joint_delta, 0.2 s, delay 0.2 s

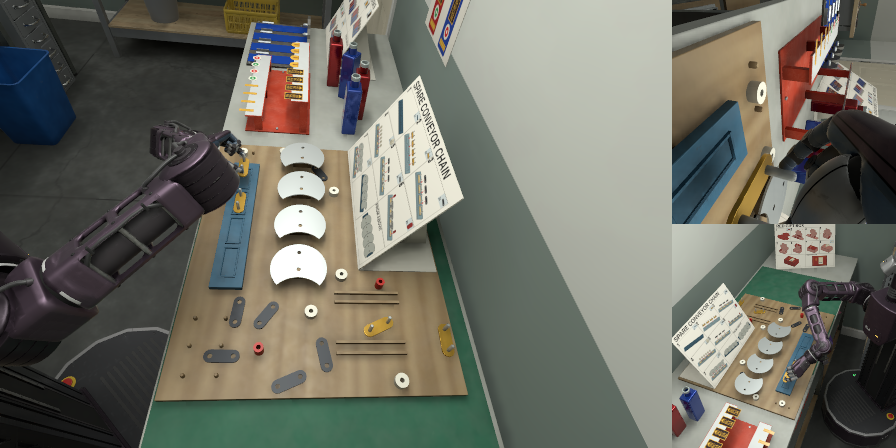R joints 110 11 -118 101 44 -72 48, 584 3 908, 49 -56 -67, 75 66 -1, 32, tips 12 8 105, 13 68 105, 5 38 54, -8 36 48, -18 35 44. Torso joints 543. Base. Camera 177 -561 1527, 53 32 -78, 63 -77 11

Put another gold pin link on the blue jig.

R467488479491461503530485t500508500i500493499m500500500r500500500l500500500 T501 B500500500
